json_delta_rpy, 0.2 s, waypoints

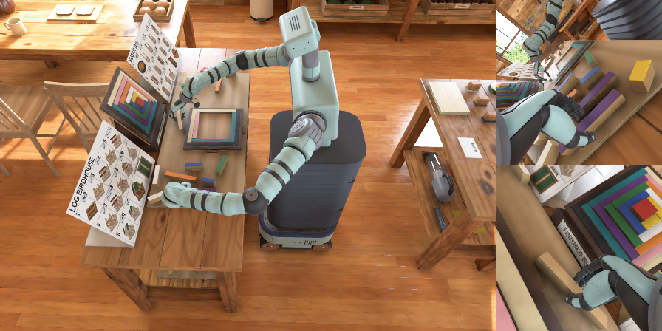R 638 -137 830, 0 0 -100, 96 28 0, 16, tips 13 24 105, 18 53 106, 4 52 106. L 525 330 855, 0 0 -100, 0 100 0, 30, tips 12 -18 105, 17 -60 105, 3 -61 106. Base. Camera 256 1052 2048, 2 -60 -80, -100 -3 -1

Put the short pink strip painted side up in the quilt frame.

{"right": {"position": {"x": 0.5, "y": -0.1, "z": 6.3}, "grip": 0.00, "thumb": {"thumb_x": 2.0, "thumb_y": 19.0, "thumb_z": -5.0}, "index": {"index_x": -1.0, "index_y": -12.0, "index_z": -4.0}, "middle": {"middle_x": 0.0, "middle_y": -4.0, "middle_z": -2.0}}, "left": {"position": {"x": 0.1, "y": -0.3, "z": 0.1}, "thumb": {"thumb_x": 0.0, "thumb_y": 0.3, "thumb_z": 0.0}, "middle": {"middle_x": 0.0, "middle_y": -0.5, "middle_z": -0.1}}, "base": {"forward": 0.2, "left": 0.1, "turn_left": 0.0}}
